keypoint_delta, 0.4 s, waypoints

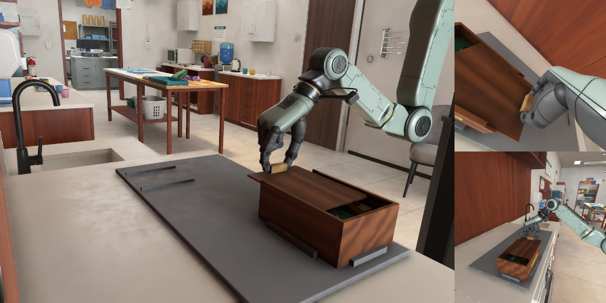R 129 257 792, -6 99 8, -85 -1 -53, 26, tips 19 26 148, 20 88 150, 8 54 76, -13 51 67. Base. Camera 371, 1 28 96, 100 -4 0

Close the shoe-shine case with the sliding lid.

R527500460488500489514501506t505540487i506460486m500499501r500500500 B500500500
